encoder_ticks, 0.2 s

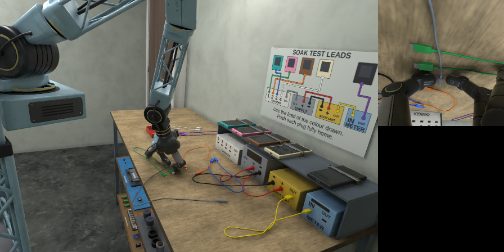R joints 57 56 28 138 18 -25 -148, 493 -182 5, 34 4 -94, 3 100 5, 19, tips 0 -22 157, 30 124 157, 0 20 160, -30 124 157. Torso joints 622. Base. Camera -139 -821 489, 71 63 -32, 68 -73 7
2695,2682,2364,3617,2253,1761,359,19,0,-22,157,30,124,157,0,20,160,-30,124,157,622,0,0,2048

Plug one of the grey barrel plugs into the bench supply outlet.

2696,2686,2364,3616,2252,1760,360,19,0,-23,158,30,125,157,0,20,160,-30,124,157,621,0,0,2048
